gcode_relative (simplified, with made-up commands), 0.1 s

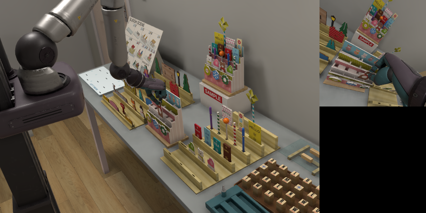R 459 184 182, 12 2 -99, 99 -2 12, 0, tips 15 38 124, 18 51 126, 6 44 67, -10 41 59, -21 41 53. Base. Camera 81 -1037 917, 25 82 -51, 92 -36 -13

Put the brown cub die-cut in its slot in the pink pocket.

G91 G1 X2.1 Y-0.1 Z-5.1 A0.0 B0.0 C0.0 S0.2
